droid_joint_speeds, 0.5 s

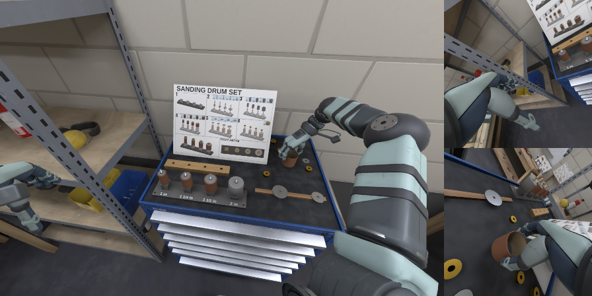R joints 131 52 10 59 34 -79 -147, 460 -478 56, -1 1 -100, 12 99 1, 48, tips 13 8 105, 20 69 105, 5 68 105, -8 34 52. L joints 169 45 60 126 73 -23 -12, 399 196 273, 1 -1 -100, -100 0 -1, 81, tips 13 10 103, 18 -89 104, 3 -89 105, -11 -90 102. Torso joints 770. Base. Camera 131 -35 549, 67 -29 -68, -39 -92 0

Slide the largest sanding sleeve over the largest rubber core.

[0.61, 0.12, 0.30, 0.77, 0.57, 0.46, 0.18, 0.59, 0.000, 0.000, 0.000, 0.001, 0.002, 0.001, 0.000, 0.000, 0.000, 0.000, 0.000, -0.007, -0.01, 0.00, 0.00, 0.00, 0.00, 0.00, 0.00, 0.00, 0.000, 0.000, 0.000, 0.000, 0.000, 0.000, 0.000, 0.000, 0.000, 0.000, 0.000, 0.000, 0.001, 0.000, 0.000, 0.000]
